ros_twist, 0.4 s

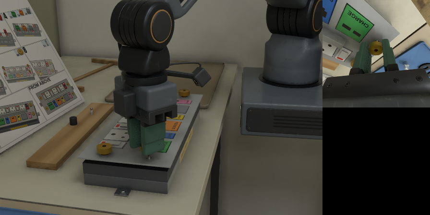R 330 493 85, -1 0 -100, -73 68 1, 24. Base. Camera 189 1116 381, 17 -92 -35, -98 -18 -1

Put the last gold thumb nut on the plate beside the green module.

twist: {linear: {x: -0.001, y: 0.000, z: -0.015}, angular: {x: 0.00, y: 0.00, z: 0.00}}
gripper: {position: 0.000}
cmd_vel: {linear: {x: 0.000, y: 0.000}, angular: {z: 0.000}}
